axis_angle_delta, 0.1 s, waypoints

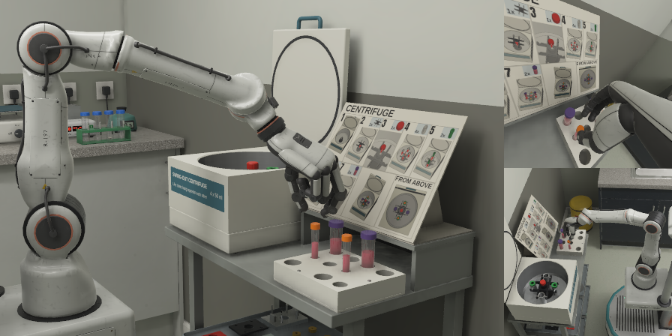R 581 -202 169, 21 16 -96, 56 -83 -2, 32, tips 22 40 177, 34 93 178, 9 93 178, -14 57 94, -30 56 85. Base. Camera -341 -1316 531, 55 81 -19, 83 -56 0

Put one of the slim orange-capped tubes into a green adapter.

position: -0.1 0.1 -0.8; rotation: -0.90 -0.08 -0.42 0.4; gripper: 3.2; thumb: 0.0 0.0 0.0; index: 0.0 -0.1 0.0; middle: 0.0 0.0 0.0; ring: -0.1 0.0 -0.1; little: 0.0 0.0 0.0
base: 0.0 0.0 0.0
